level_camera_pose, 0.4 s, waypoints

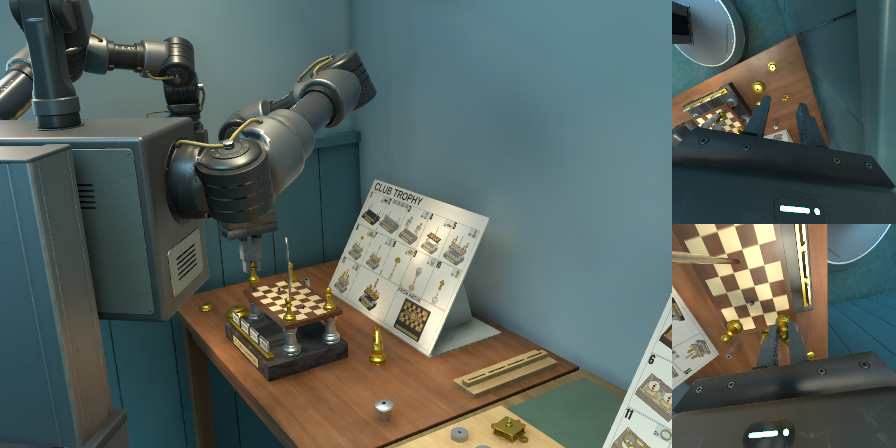R -201 513 1371, 0 100 0, -86 0 -51, 13. L -351 361 1556, 0 100 1, 12 -1 99, 37. Base. Camera 674, -1 30 95, 100 4 0
R450628593500600500414500449013 L412590639500600501512499599037 B500500500

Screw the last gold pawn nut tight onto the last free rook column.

R450629593500600500414500449000
